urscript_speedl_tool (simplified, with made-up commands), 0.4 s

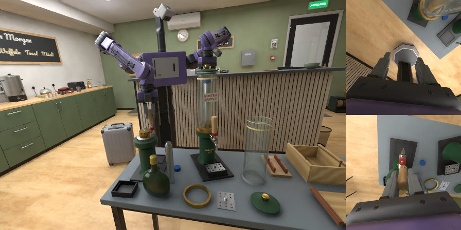R -127 220 745, 0 100 1, 99 0 12, 25. L 192 78 919, 0 100 0, -95 -1 -32, 60. Base. Camera 498, -2 29 96, 100 7 0

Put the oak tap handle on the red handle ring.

right: speedl(in_tool([0.001, 0.001, 0.001, 0.01, -0.01, -0.01]), a=5)
right: rq_move(254)
left: speedl(in_tool([0.000, 0.000, 0.000, 0.00, 0.00, 0.00]), a=5)
left: rq_move(91)
set_base([0.000, 0.000, 0.000])
